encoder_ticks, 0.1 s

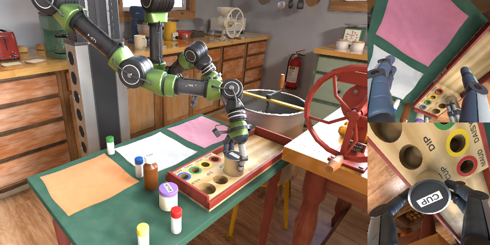R joints -32 45 45 -36 -70 -115, 680 85 78, -1 0 -100, -89 45 0, 61, tips 0 -40 145, 12 39 146, -12 39 146. L joints -4 -9 137 -21 -93 -154, 413 241 162, 0 0 -100, 86 51 0, 126, tips 0 75 145, 12 -74 147, -12 -74 147. Torso joints 601. Base. Camera 1152 -595 582, -67 62 -41, 67 74 2
1682,2556,2560,1642,1247,742,61,0,-40,145,12,39,146,-12,39,146,2008,1944,3607,1806,990,300,126,0,75,145,12,-74,147,-12,-74,147,601,0,0,2048

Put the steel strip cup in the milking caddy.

1681,2556,2560,1640,1248,744,47,0,-27,143,12,27,144,-12,27,144,2008,1944,3607,1806,990,299,126,0,75,145,12,-74,147,-12,-74,147,601,0,0,2048
